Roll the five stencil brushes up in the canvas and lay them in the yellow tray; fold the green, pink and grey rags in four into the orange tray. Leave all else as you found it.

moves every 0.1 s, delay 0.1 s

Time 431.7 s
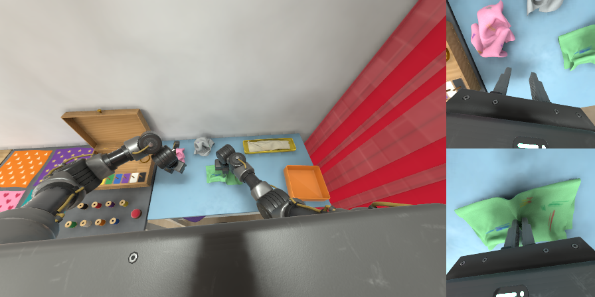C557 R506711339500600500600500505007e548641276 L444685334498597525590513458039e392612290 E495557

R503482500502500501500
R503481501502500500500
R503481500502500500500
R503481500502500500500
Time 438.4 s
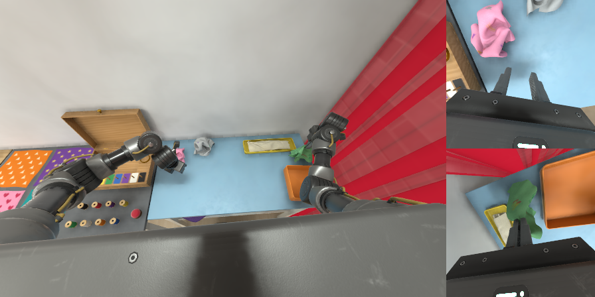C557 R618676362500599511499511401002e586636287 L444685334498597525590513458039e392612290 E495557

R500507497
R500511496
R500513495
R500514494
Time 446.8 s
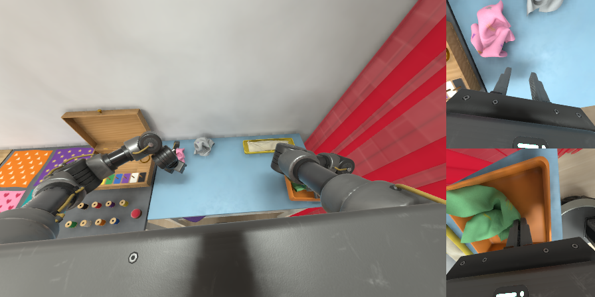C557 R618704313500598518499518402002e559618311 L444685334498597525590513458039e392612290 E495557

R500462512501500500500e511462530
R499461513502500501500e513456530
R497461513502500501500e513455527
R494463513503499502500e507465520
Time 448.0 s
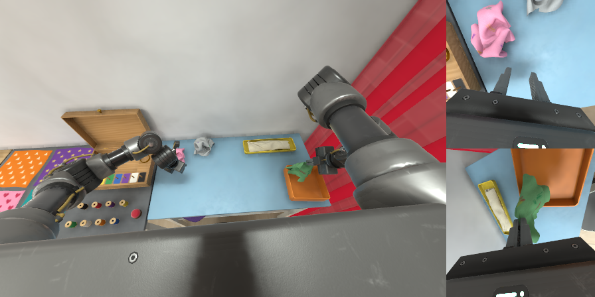C557 R602661332487591540503541409002e571569335 L444685334498597525590513458039e392612290 E495557

R468484515505497505500e491479502
R465491514503497505500e481487502
R464496514502497504500
R463498514501497504500
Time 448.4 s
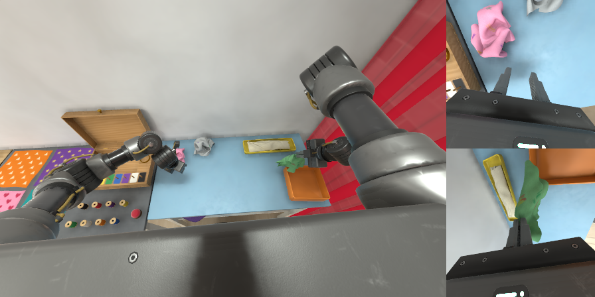C557 R588655338479587545504547412002e568559336 L444685334498597525590513458039e392612290 E495557

R461499514501497504500
R460500514501497504500
R460500514501497504500
R460500514500498504500
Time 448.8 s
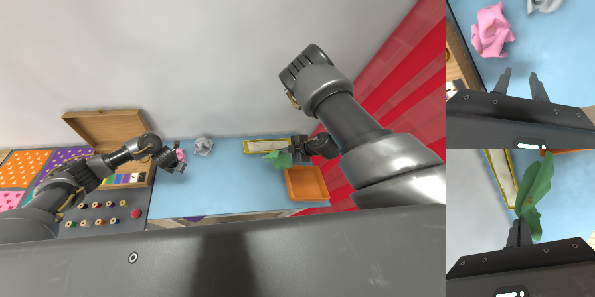C557 R572655344473585545505548412002e553557335 L444685334498597525590513458039e392612290 E495557

R461500513500498504500
R462500513501497503500
R462500513501497503500e470494490
R462500513501497504500e470494489
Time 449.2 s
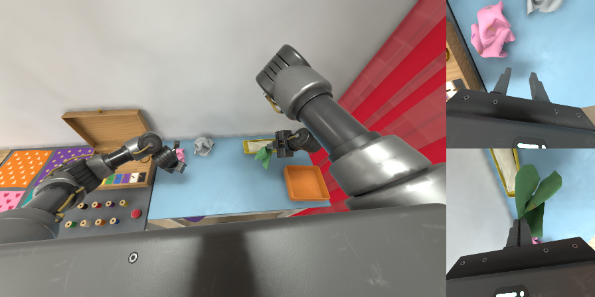C557 R555655349467583544506549413002e538556332 L444685334498597525590513458039e392612290 E495557

R463499513501498504500e472495489 Le500500500
R465499512501498503500e479491492
R471500509500498502500e488488495
R479498508500498502500e497486498
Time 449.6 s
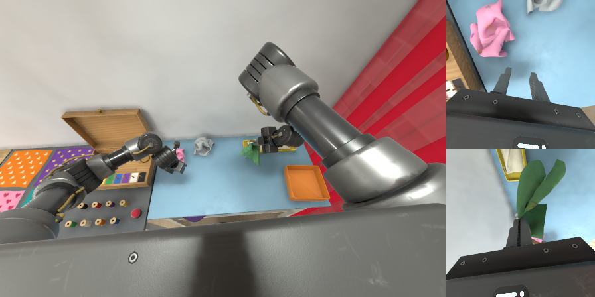C557 R540655355461581544506550414002e528553328 L444685334498597525590513458039e392612290 E495557

R488500504e500493500
R496500502e500497500
hold
hold
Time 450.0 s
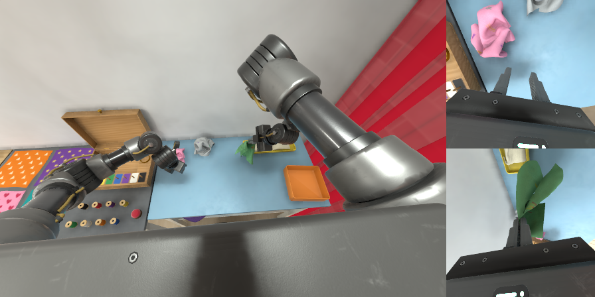C557 R535655357459581543507550414002e526550327 L444685334498597525590513458039e392612290 E495557

hold
hold
hold
hold
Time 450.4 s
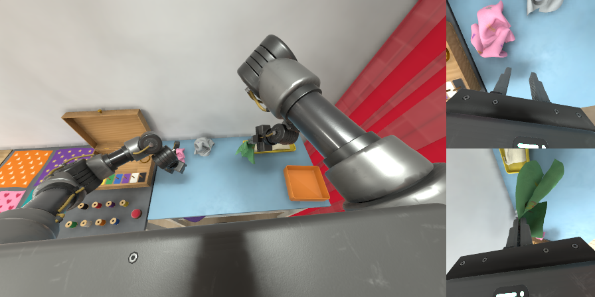C557 R535655356459581543507550414002e527550327 L444685334498597525590513458039e392612289 E495557

hold
hold
hold
hold
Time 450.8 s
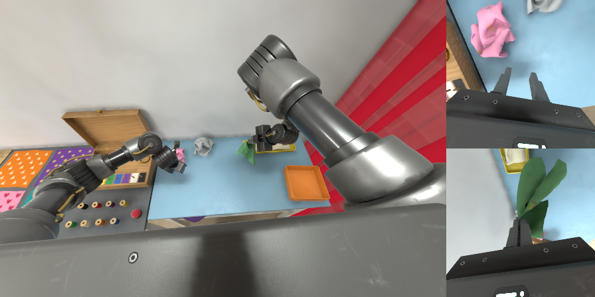C557 R535655356459581543507550414002e526550327 L444685334498597525590513458039e392612289 E495557

hold
hold
hold
hold
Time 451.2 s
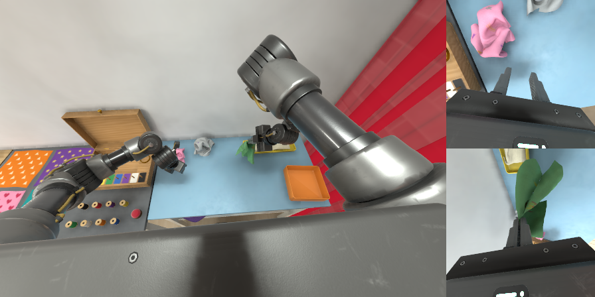C557 R535655356459581543507550414002e526550327 L444685334498597525590513458039e392612289 E495557

hold
hold
hold
hold
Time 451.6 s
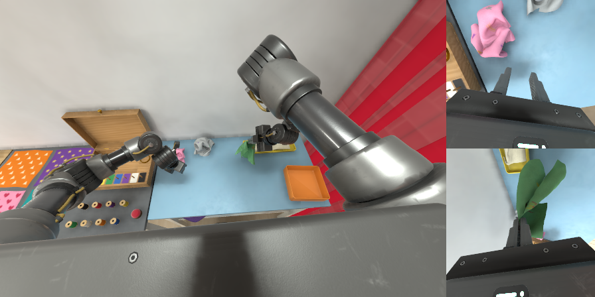C557 R535655356459581543507550414002e526550327 L444685334498597525590513458039e392612289 E495557

hold
hold
hold
hold
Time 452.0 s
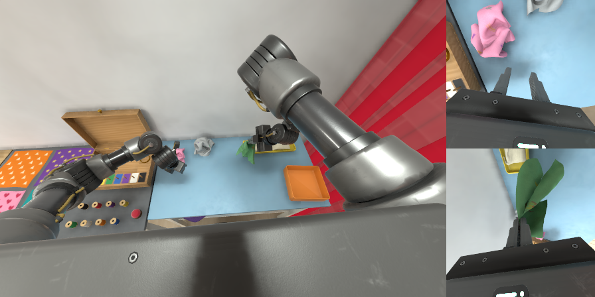C557 R535655356459581543507550414002e526550327 L444685334498597525590513458039e392612289 E495557

hold
hold
hold
hold
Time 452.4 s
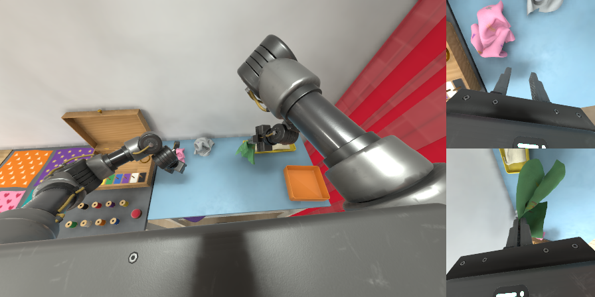C557 R535655356459581543507550414002e526550327 L444685334498597525590513458039e392612289 E495557

hold
hold
hold
hold
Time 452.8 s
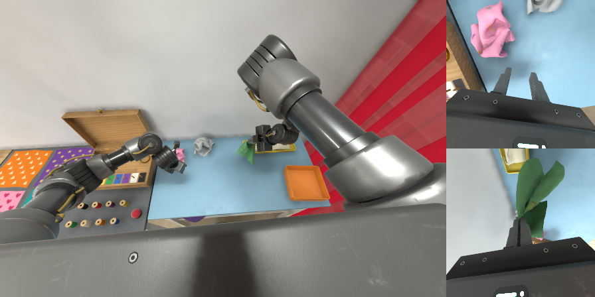C557 R535655356459581543507550414002e526550327 L444685334498597525590513458039e392612289 E495557

hold
hold
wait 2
L501500500501500500500
L503499500e498497503
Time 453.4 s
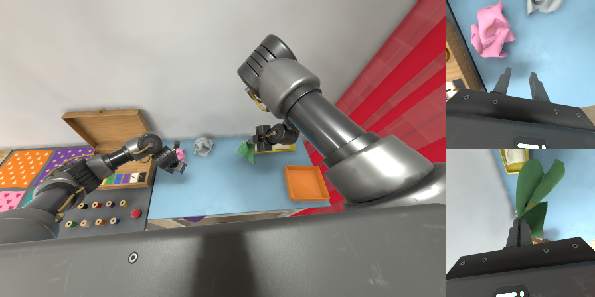C557 R535655356459581543507550414002e526550327 L444685334498597525590513458039e392612289 E495557

L509498501503502499500e497494505
L515497502506504497500e497498501
L523496502509506496500
L528495502511507495500e500512488
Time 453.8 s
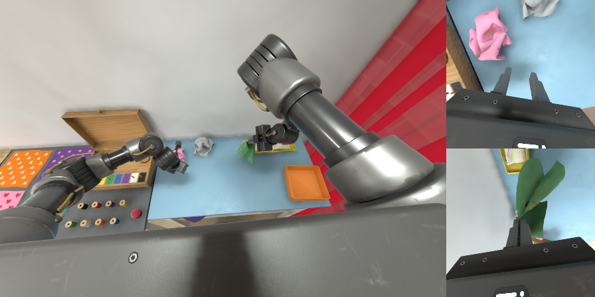C557 R535655356459581543507550414002e526550327 L448684335500595530589513457039e391611290 E495557

L530494503512507495500e500513486
L531494503512507495500e498510487
L533494503512507495500
R500500500 L534493503513508494500
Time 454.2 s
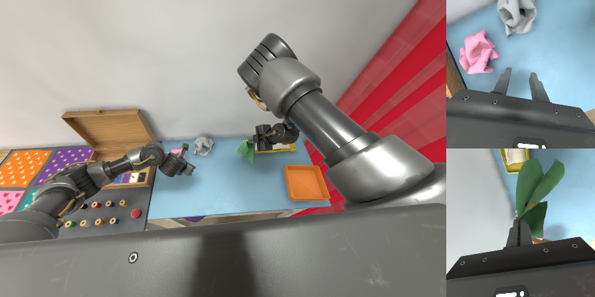C557 R535655357459581543507550414002e526550327 L460682336510589545585515450039e391615286 E495557

L534493503514508494500
L533492503514508494500
L533492503513508494500
L533492503513508494500e510501507
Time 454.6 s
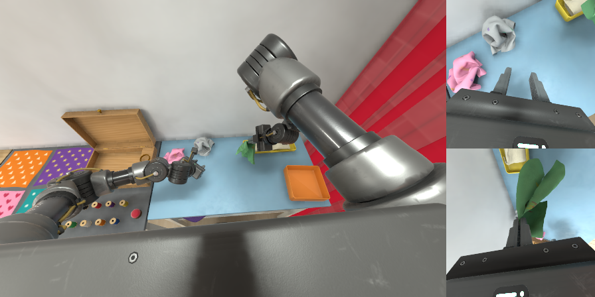C557 R535655356459581543507550414002e526550327 L474680337522578558581519444039e391618283 E495557

L534492503514508494500e514503508
L533492504514508494500
L533492503514508494500
L533491502514508495500
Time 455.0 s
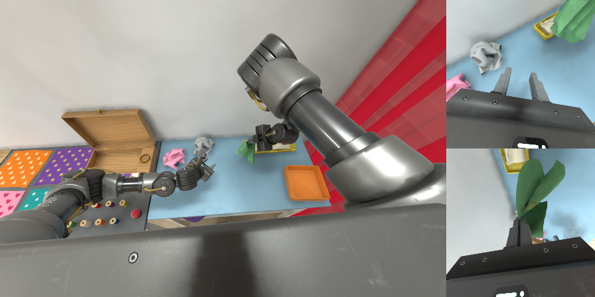C557 R535655356459581543507550414002e526550327 L488676339535564568576523439039e396619286 E495557

L532492501513508495500
L532492502513507495500e522510501
L532492501512507495500e523509501
L531493500512507495500e522509500
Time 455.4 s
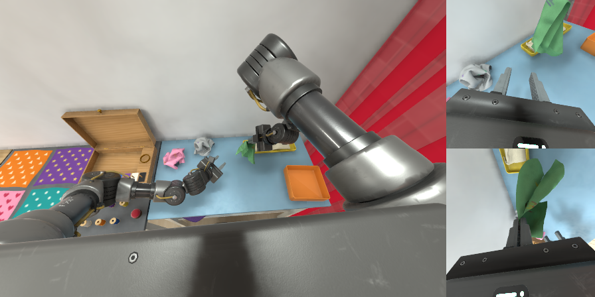C557 R535655357459581543507550414002e526550327 L502673340547548574571530436039e406624286 E495557

L525494500510506495500
L519495500508505496500
L511497501505503498500
L506499500
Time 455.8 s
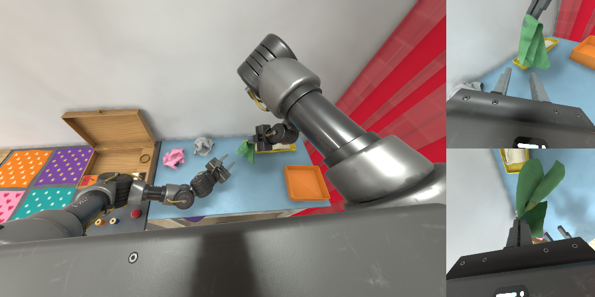C557 R535655356459581543507550414002e526550327 L512670340557533575567535434039e413627286 E495557

hold
hold
L500500500
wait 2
L501500501
L502501502
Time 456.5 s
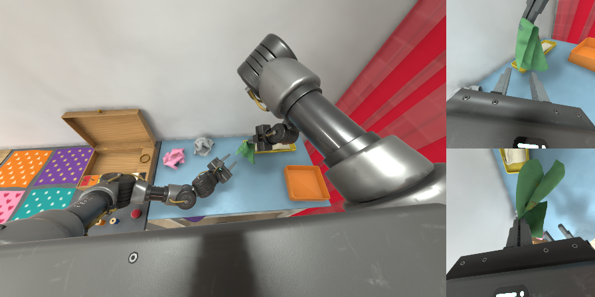C557 R535655356459581543507550414002e526550327 L514670340558532575566536434039e414627286 E495557

L504503506
L507505510
L510506514
L511507515
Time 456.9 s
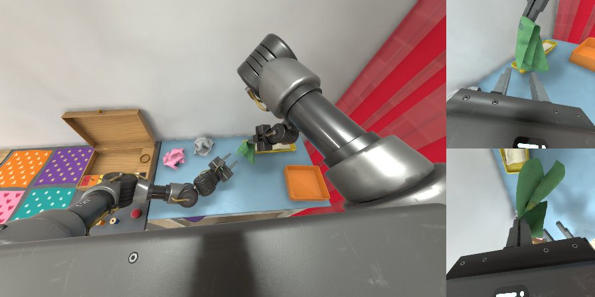C557 R535655356459581543507550414002e526550327 L516672343557532575566536434039e417628287 E495557

L510507516
L510507515500500500497e515498507
L509506514
L509505512
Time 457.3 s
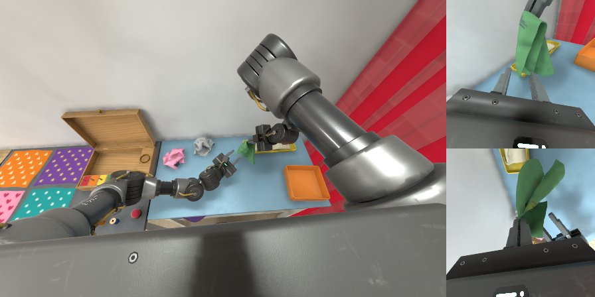C557 R535655356459581543507550414002e526550327 L520675349558531576567536434036e423627289 E495557

L505503508500500500500
L503502504
hold
hold
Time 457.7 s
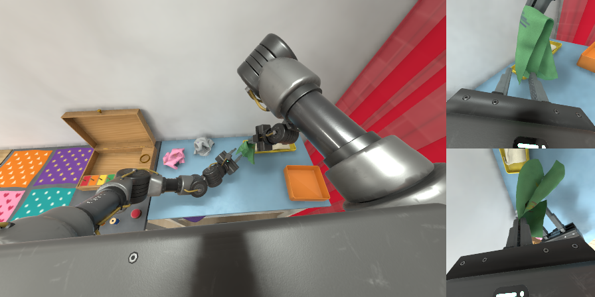C557 R535655356459581543507550414002e526550327 L523676353558531575567536434036e426627290 E495557

hold
L500500500500500500464
hold
hold
hold
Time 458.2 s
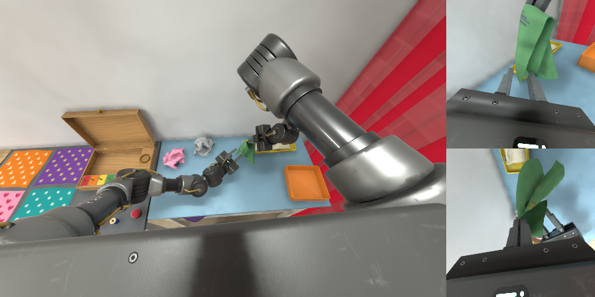C557 R535655356459581543507550414002e526550327 L523676353558531575567536434024e427627290 E495557

hold
hold
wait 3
L500499499
L499499499
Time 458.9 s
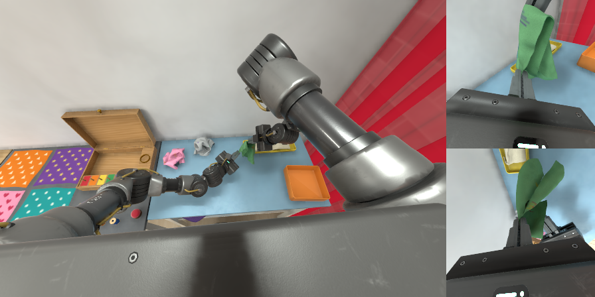C557 R535655356459581543507550414002e526550327 L523676353558531575567536434002e427627290 E495557

L498497499499500501500
R500500500500500500528 L497495499498500501500
L496493499498501501500
L494492498497501501500
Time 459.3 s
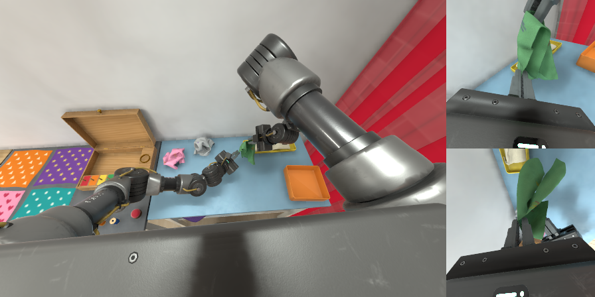C557 R535655357459581543507550414014e526550327 L522675353557533575566535434002e425626291 E495557

L494491497496501502500
L493490497496500502500
L494490497497500502500
L494491497497501502500
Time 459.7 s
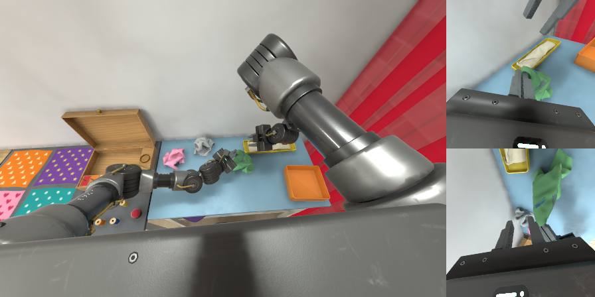C557 R535655357459581543507550414030e526550327 L519671351557538573565533431002e420623293 E495557

R501499499 L495491498497501502500
R504498499500500499503 L494490498496500502500e490489507
R511495498500501498500 L493490497496500502500e489488507
R519492497501502497505 L492489497496501502500
